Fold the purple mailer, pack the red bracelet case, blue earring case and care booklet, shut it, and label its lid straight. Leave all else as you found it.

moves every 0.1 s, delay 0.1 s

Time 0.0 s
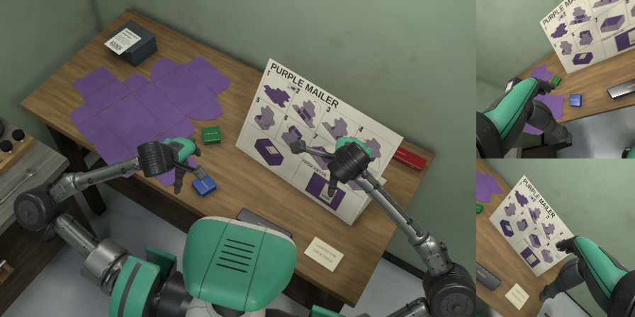C557 R553748402500600501536499593096t515488623i521606624m504606625r487607622l472604602e599744330 L464775419500600500465500406096t515512623i521394624m504394625r487393622l472396602e382769390

hold
R500498499 L500498499
R499493498e500499504 L500494499e501497501
R499488498501500500500e500496506 L500488498e501493501
R499483498e500491505 L499483498501500500500e500487499
R499480497e499486503 L499480498e499482497
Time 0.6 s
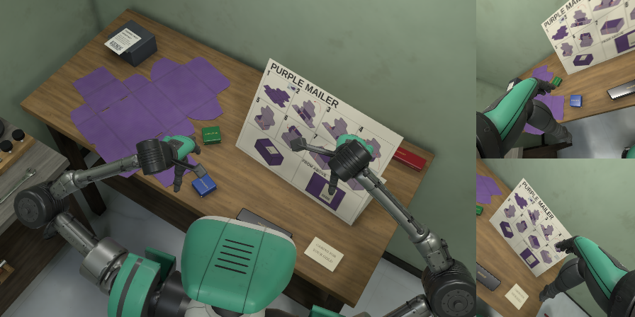C557 R553744401499600502536499593096t515488623i521606624m504606625r487607622l472604602e599743331 L464772418500600500465500406096t515512623i521394624m504394625r487393622l472396602e382767391

R499477498e497482501 L499477498e499478496
R500475499e496482502 L500474499e502479498
R500477500e496483502 L500477500500500499500e502481499
R500478500e497482500 L501479500e500480497
R499478500e497480498 L500478500e499477495
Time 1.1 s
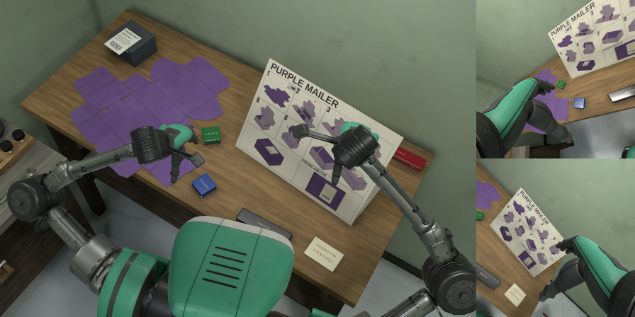C557 R553731400499600502536499593096t515488623i521606624m504606625r487607622l472604602e598734332 L464759418501600500465501406096t515512623i521394624m504394625r487393622l472396602e383757390

R500478499e497479497 L500477499e499476495
R500477500e497479497 L500477500e500476496
R500477500e496479497 L500477500e500476496
R500480500e497481497 L500479500e500479496
R500482500e498482497 L500481500e500480496
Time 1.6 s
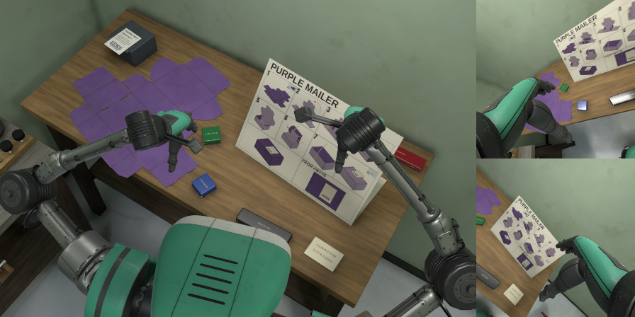C557 R553719400499600502536499593096t515488623i521606624m504606625r487607622l472604602e596723331 L464747418501600501465501406096t515512623i521394624m504394625r487393622l472396602e383744387

R500479500e497480497 L500480500e500478496
R500478500e496480498 L500478500e500477496
R500479500e496482498 L500479500e501479497
R501483501e497485499 L500483500e501484498
R501484501e498485499 L500483501e501484498
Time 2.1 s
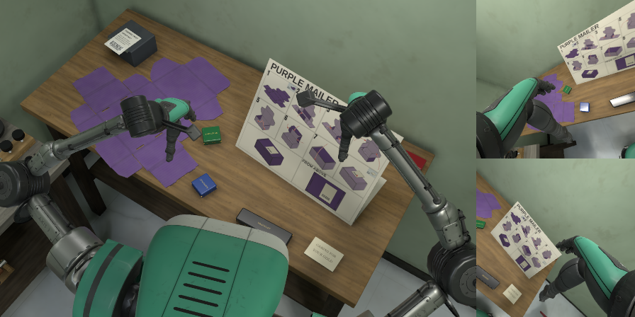C557 R553708400499600502536499593096t515488623i521606624m504606625r487607622l472604602e594713330 L464736418501600500465501406096t515512623i521394624m504394625r487393622l472396602e383733385

R500481501e497481498 L501480501e501480497
R500479500e496480498 L500479500e501479497
R500480500e496483500 L500481499e501482498
R500481500e497484501 L500481500e502483499
R500480501e497482500 L500479501e502480499
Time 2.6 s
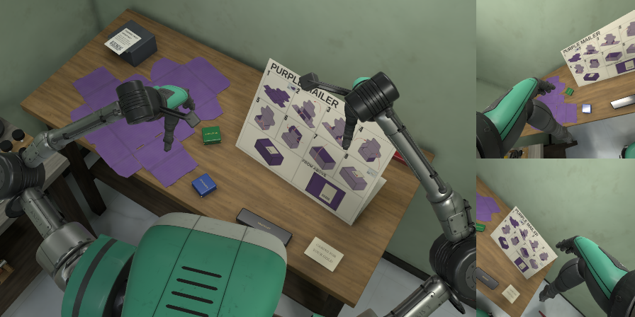C557 R553698401499600502535499593096t515488623i521606624m504606625r487607622l472604602e592704329 L464726418501600501465501406096t515512623i521394624m504394625r487393622l472396602e384723384

R500480501e497481500 L500479501e501479498
R500478500e496481501 L500478500e502479499
R501478500e496482501 L500478500e503480500
R500480500e496484502 L500480500e503483500
R500483501e496486503 L501483500499500501500e503485500
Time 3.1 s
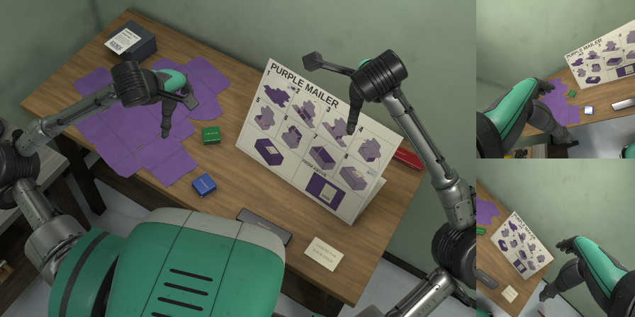C557 R553687401499600502536499593096t515488623i521606624m504606625r487607622l472604602e590694329 L464714418501600501465501406096t515512623i521394624m504394625r487393622l472396602e385713383

R500485501499500500500e497487503 L501485501e502485500
R501489501e498490502 L500489501e501488499
R500493501e499496503 L500493500e501495500
Re499503504 L500498500e502502502
hold
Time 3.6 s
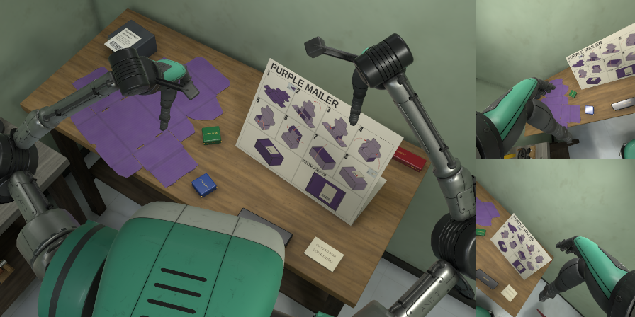C557 R553681402499600501536499593096t515488623i521606624m504606625r487607622l472604602e589689331 L464708418500600500465500406096t515512623i521394624m504394625r487393622l472396602e386707383

hold
hold
R500498499
hold
B501505500
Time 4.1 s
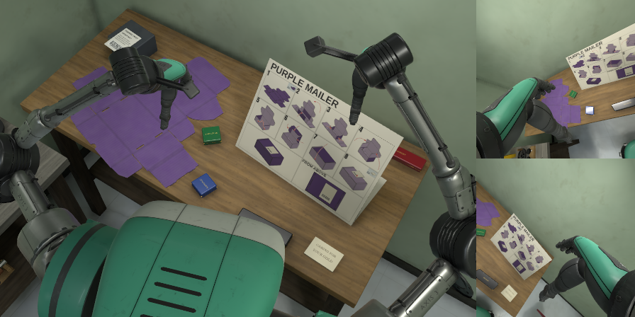C557 R553681402499600501536500593096t515488623i521606624m504606625r487607622l472604602e588689331 L464708419500600500465500406096t515512623i521394624m504394625r487393622l472396602e386707384

B502512499
B504520498
B506528498
B508536498
B509542497
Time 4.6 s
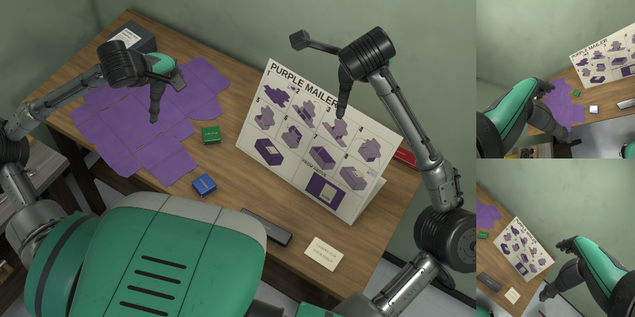C557 R546681406499600501536499593096t515488623i521606624m504606625r487607622l472604602e582689335 L457708424499600500465500406096t515512623i521394624m504394625r487393622l472396602e380707389

B510548496
B511554496
B513559496
B514562495
B514565495
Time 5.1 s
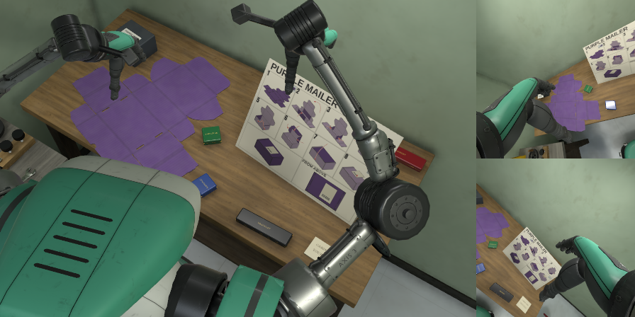C557 R523681421499600501537499593096t515488623i521606624m504606625r487607622l472604602e559689349 L435708440500600500463500407096t515512623i521394624m504394625r487393622l472396602e358707405

B514566495
B514567495
B514566495
B513565495
B513562496
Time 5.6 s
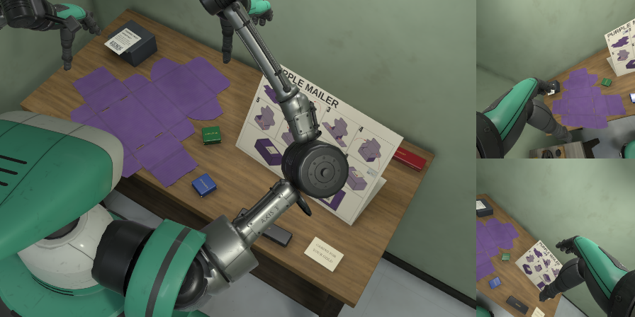C557 R494681440500600501539499592096t515488623i521606624m504606625r487607622l472604602e530689367 L406708461500600500461500408096t515512623i521394624m504394625r487393622l472396602e330707427

B513558496
B512554496
B510549496
L502499498 B509542497
B507535498
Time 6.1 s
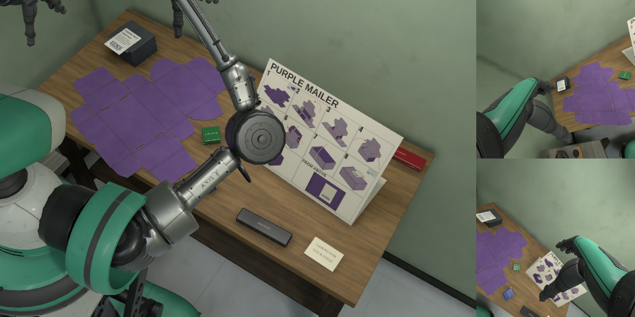C557 R471681457500600501541500591096t515488623i521606624m504606625r487607622l472604602e505689383 L383709479500600500460500408096t515512623i521394624m504394625r487393622l472396602e306707446

B506528498
B504520498
B503512499
hold
hold
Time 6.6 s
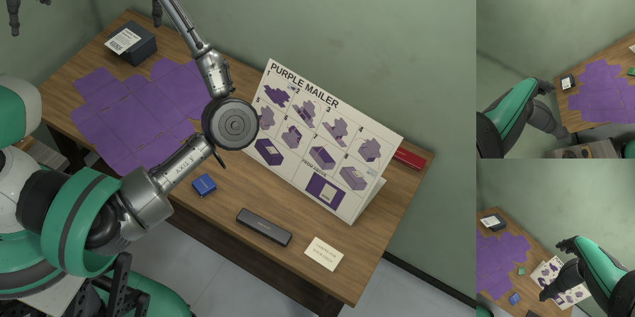C557 R462681463500600501541499591096t515488623i521606624m504606625r487607622l472604602e494689390 L374709485500600500460500409096t515512623i521394624m504394625r487393622l472396602e295707455

R503500498
hold
hold
hold
hold
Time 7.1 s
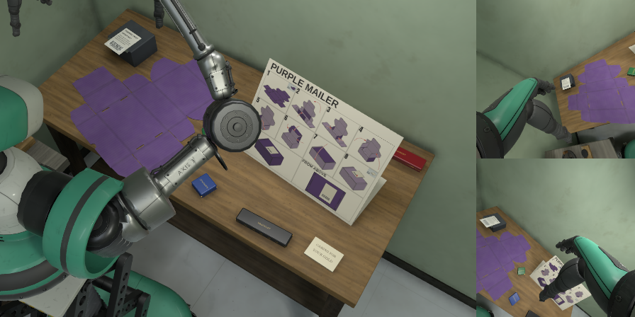C557 R463681463500600501541499591096t515488623i521606624m504606625r487607622l472604602e494689391 L375708485500600500460500409096t515512623i521394624m504394625r487393622l472396602e295707455

hold
hold
hold
hold
Rr500497501
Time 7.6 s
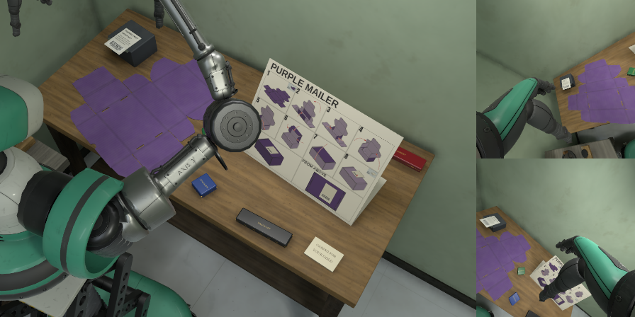C557 R463681463499600501541499591096t515488623i521606624m504606625r487607622l472604602e494689391 L375708485500600500460500409096t515512623i521394624m504394625r487393622l472396602e295707455

Ri501500500m501500500r500476499l501488505
Ri502500500m502500500r501442481l505457504
Ri502500500r502442455l507438480
Rr503465451l505452456
Rl502481459
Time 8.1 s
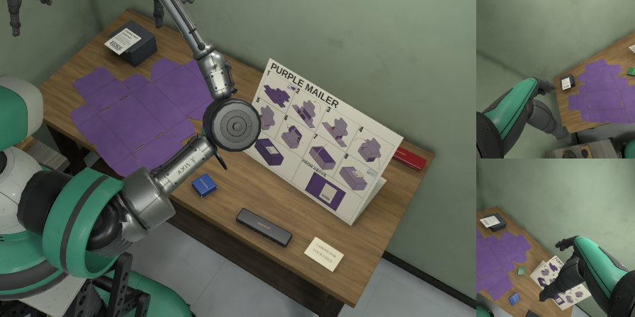C557 R463681463500600501541499591096t515488623i523605624m506606625r489543589l478546594e494689391 L375708485500600500460500409096t515512623i521394624m504394625r487393622l472396602e295707455

Rl500499478
Rl500502494
R500500500r500501496l501501496
R501503502
R503510507500499500500r500500498
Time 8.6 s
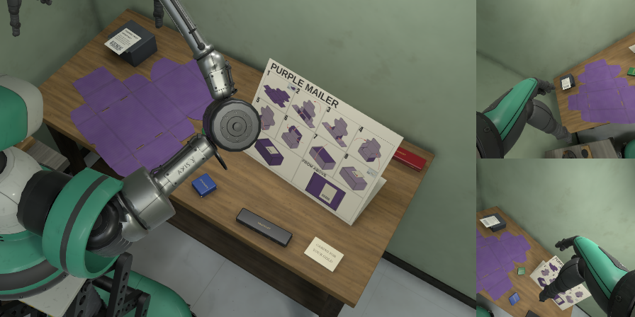C557 R463681463500600501541499591096t515488623i523606624m506606625r490540568l479539560e494689391 L375708485500600500460500409096t515512623i521394624m504394625r487393622l472396602e295707455

R506518513501498500500r500500499
R509528518501496500500e505522502
R511537522501495500500e506528502
R512546526502495500500e506531500
R514554527502494499500e506537498
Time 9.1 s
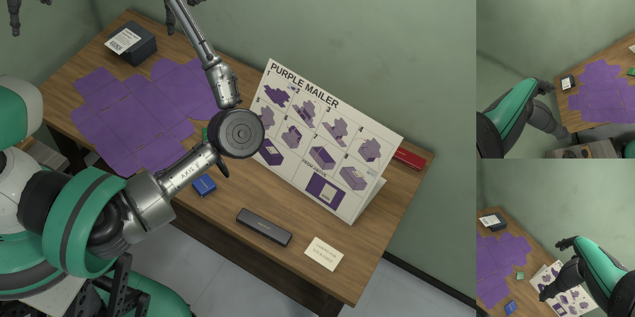C557 R467695472500600502535498594096t515488623i523606624m506606625r490540566l479539559e496698391 L375708485500600500460500409096t515512623i521394624m504394625r487393622l472396602e295707455

R515562525502493498500e506542495
R514569523502493497500e505545492
R513575519503492496500e504546488
R512578514503491495500e503547483
R510579508503491495500e501545480
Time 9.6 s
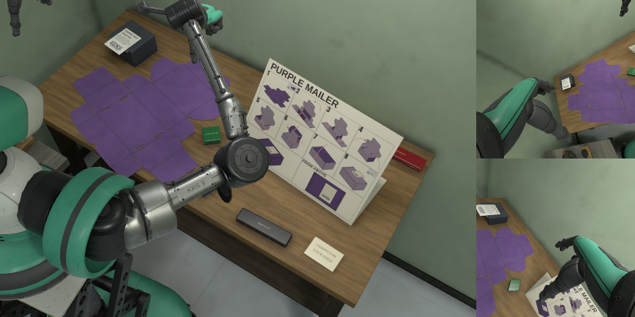C557 R475731485504600506522493597096t515488623i523606624m506606625r490540566l479539559e498719388 L375708485500600500460500409096t515512623i521394624m504394625r487393622l472396602e295707455

R507579502503490494500e499543477
R504577495502490493500e498540474
R501573490502490494500e497536473
R499567487502490494500e496532473
R496559485502490494500e495526474
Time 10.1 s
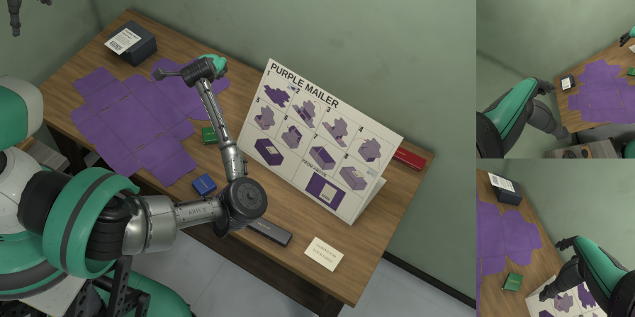C557 R478772484514598511503488599096t515488623i523606624m506606625r490540566l479539559e498741376 L375708485500600500460500409096t515512623i521394624m504394625r487393622l472396602e295707455

R495551483501491495500e495521476
R495542483501492496500e496517478
R495533486501493496500e496513482
R496524489501495497500e497509487
R497514493500497499500
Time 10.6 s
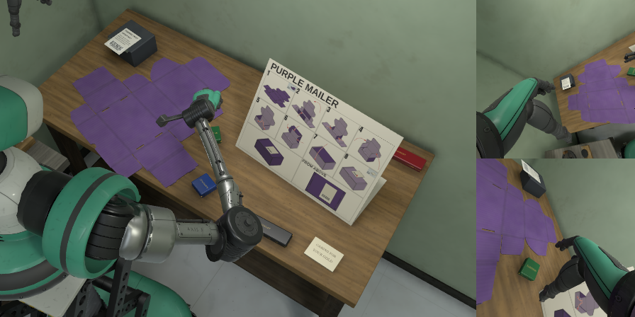C557 R476795476520597516487487598096t515488623i523606624m506606625r490540566l479539559e495752365 L375708485500600500460500409096t515512623i521394624m504394625r487393622l472396602e295707455

R498507496
hold
R500500500
hold
Rt500501500i500498501m500499500
R499503501500500498500t500503501i500497501m500498500
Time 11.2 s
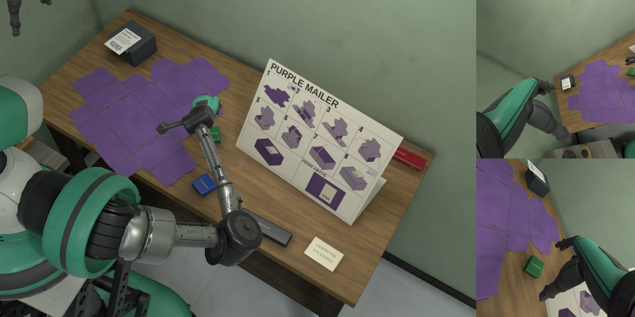C557 R475798475520597516485487598096t515488623i523606624m506606625r490540566l479539559e495753362 L375708485500600500460500409096t515512623i521394624m504394625r487393622l472396602e295707455

R498507502500500497500t500501500m500499500
R498511502500500496500t500504501
R498511503499500496500t500514503i500495501m500494500r500500498l500500499
R497511503499500496500t500505501i501497500m500497500r500501500l500500501
R497511503500499496500t500502500i501497500m500495500r500500501l500500501
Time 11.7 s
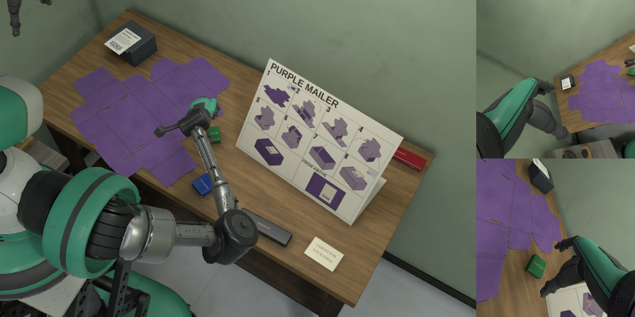C557 R475802476526595515485489598088t515497625i523599626m506602625r490540565l479539559e493755364 L375708485500600500460500409096t515512623i521394624m504394625r487393622l472396602e295707455

R497512502500499496500i500498499m500495500r500500501
R498511502499500496500i500497500
R498512502499500496500i500496500m500495500
R497512503500500496500t500501499i500496500m501496500
R498515503500500497500t500503500m501496500
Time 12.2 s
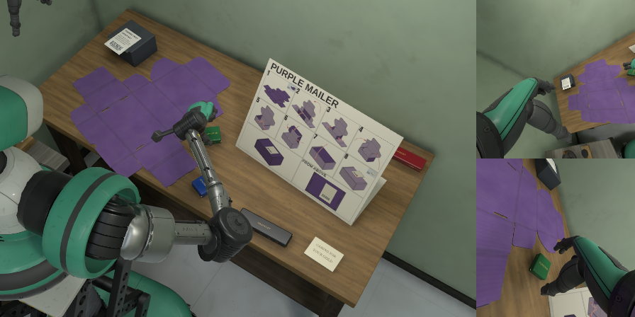C557 R473809478533593514483491598083t515497625i524594626m506595625r490540566l479539560e490758367 L375708485500600500460500409096t515512623i521394624m504394625r487393622l472396602e295707455

R498518503499500498500t500504500i500497500m500497500
R499519501499500498500t500504500
R499518501m500498500
R500518501t500505500i500497500m500496500r500500499
R500518500t500514500i499492500m500492499r500500497l500500497
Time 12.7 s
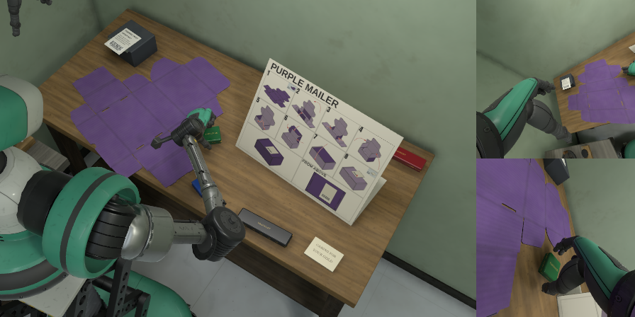C557 R473818479536592513483493598073t515502625i524591625m506591625r490540566l479539560e486761369 L375708485500600500460500409096t515512623i521394624m504394625r487393622l472396602e295707455

R500513500t500500499i500501500m500501500r499500500l500499500
Ri500503500r500500501l500500501
R501502499t501493500
Rt502494500m500501500
Rt502498500i500499500m500499500
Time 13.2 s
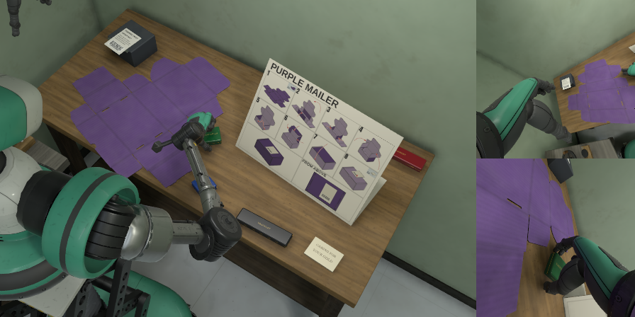C557 R473822479536592513483493598070t513505624i523590626m506590625r490540566l479539560e484762369 L375708485500600500460500409096t515512623i521394624m504394625r487393622l472396602e295707455

R501500499t502503500
R501498499t502509500i500497500m500496500r500500498l500500498
R501498500501500500500t502515500i500494500m500493499r500500497l501500497
Rt501518499i500491500m500491499r500500497
Rt500495500i500499500m500499500r500500502l500500501
Rt500490500m500501501r500500502
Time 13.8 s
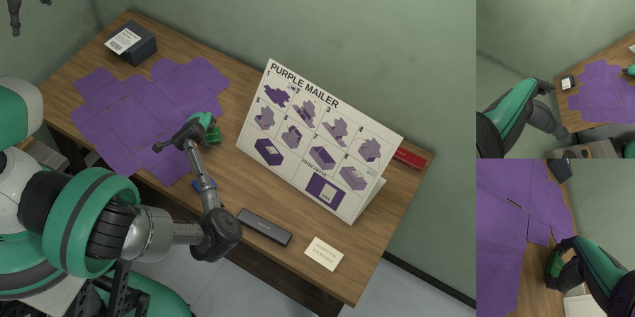C557 R473822479536592514483492598052t515517624i523584626m506584625r490540563l479539557e484762369 L375708485500600500460500409096t515512623i521394624m504394625r487393622l472396602e295707455

Rt500489500
Rt500498500i500499500m500499500r500500501l500500501
Rt500505500
Rt500501500i501500500m500499500
Rt500503500i500499500m500498500
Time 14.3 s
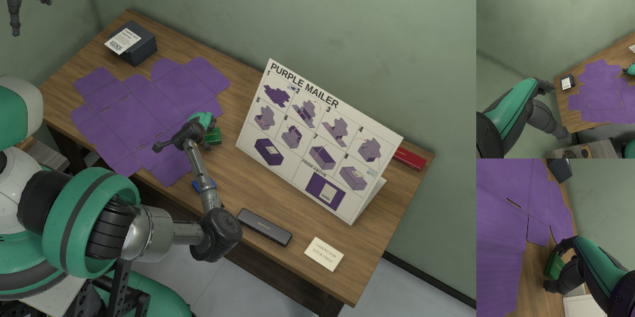C557 R473822479536592514483492598060t515509624i523584626m506584625r490540566l478539559e484762369 L375708485500600500460500409096t515512623i521394624m504394625r487393622l472396602e295707455

Rt500509500i500495500m500495500r500501498l501500498
Rt500514499i499492500m500493499r500500497l501500497
Rt501517498i499491499m500491498
Rt501513498r500500497l501500497
Rm500492499r500500497
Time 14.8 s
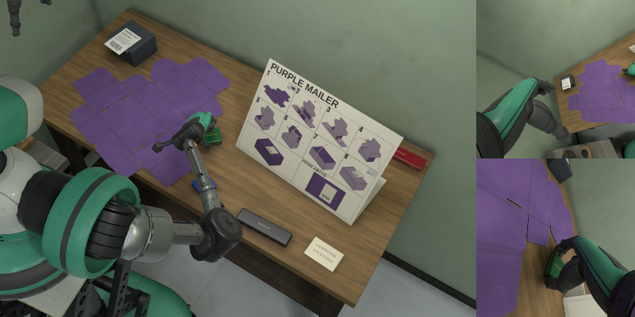C557 R473822479536592514483492598051t515515624i523581626m506581625r491540564l479539557e484762369 L375708485500600500460500409096t515512623i521394624m504394625r487393622l472396602e295707455

Rt501516497i500491499m500491498r500500497l500500498
Rt501517497r499500497l500500498
Rl500500498
Rm499491499r500501497l500501498
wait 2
Rr499501499l500501499
